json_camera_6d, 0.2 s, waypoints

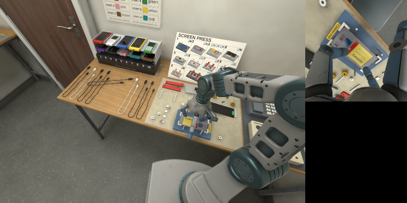R 220 84 723, 0 59 81, -94 -28 21, 63, tips 0 -40 157, 124 0 138, 0 41 157, -124 0 138. Base. Camera 691, 0 -60 -80
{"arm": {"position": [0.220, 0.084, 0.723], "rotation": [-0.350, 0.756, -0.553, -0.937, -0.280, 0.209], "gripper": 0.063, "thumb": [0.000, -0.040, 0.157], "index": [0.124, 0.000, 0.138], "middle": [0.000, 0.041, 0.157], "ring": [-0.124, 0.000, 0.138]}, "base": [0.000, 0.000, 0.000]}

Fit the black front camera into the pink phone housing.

{"arm": {"position": [0.256, 0.057, 0.727], "rotation": [-0.537, 0.677, -0.504, -0.844, -0.428, 0.325], "gripper": 0.043, "thumb": [0.000, -0.029, 0.157], "index": [0.124, 0.000, 0.138], "middle": [0.000, 0.030, 0.157], "ring": [-0.124, 0.000, 0.138]}, "base": [0.000, 0.000, 0.000]}
